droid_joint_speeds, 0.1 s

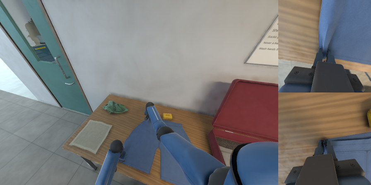R joints 1 42 41 -6 -71 29, 702 -254 18, 20 -10 -97, -48 -88 -1, 17. L joints -27 -4 108 0 -104 -2, 376 66 15, 0 0 -100, -48 -88 0, 17. Torso joints 656. Base. Head -12 38. Camera 113 -17 836, 77 -16 -61, -21 -98 0

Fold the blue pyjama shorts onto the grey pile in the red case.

[0.04, -0.06, 0.13, 0.04, -0.04, -0.05, 0.85, -0.02, 0.00, -0.02, 0.02, 0.00, 0.03, 0.85, 0.000, 0.000, 0.000, 0.00, 0.00, 0.00]
